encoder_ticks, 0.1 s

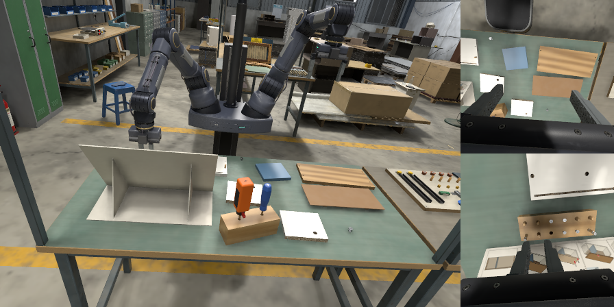R joints 9 47 -11 73 -13 56 -9, 562 -350 120, 0 1 -100, 0 100 1, 22. L joints -12 7 -13 73 -19 99 -4, 410 330 465, 0 0 -100, 0 100 0, 110. Torso joints 589. Base. Camera 1476 -105 682, -87 8 -49, 3 99 11
2145,2588,1923,2877,1899,2681,1950,22,1909,2128,1899,2878,1835,3178,2002,110,589,0,0,2048

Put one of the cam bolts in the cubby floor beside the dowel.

2175,2607,1927,2820,1903,2708,1917,22,1909,2128,1899,2879,1835,3178,2002,110,589,0,0,2048
